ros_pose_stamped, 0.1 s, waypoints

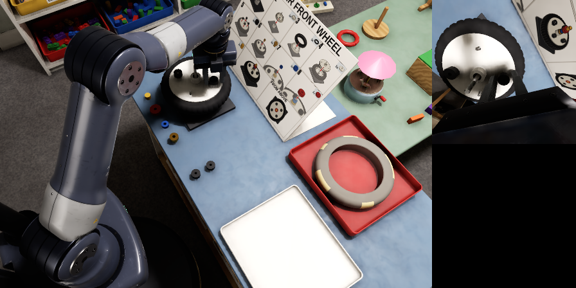R 557 260 103, -1 0 -100, 93 -37 -1, 34. Base. Camera 249 -266 843, 24 41 -88, 86 -51 0
pose: {position: {x: 0.5569, y: 0.2599, z: 0.1031}, orientation: {x: -0.827, y: -0.562, z: 0.003, w: 0.002}}
gripper: {position: 0.0344}
base: {forward: 0.0000, left: 0.0000, turn_left: 0.000}

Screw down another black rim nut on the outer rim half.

pose: {position: {x: 0.5568, y: 0.2599, z: 0.1034}, orientation: {x: -0.564, y: -0.826, z: 0.002, w: 0.007}}
base: {forward: 0.0000, left: 0.0001, turn_left: 0.000}
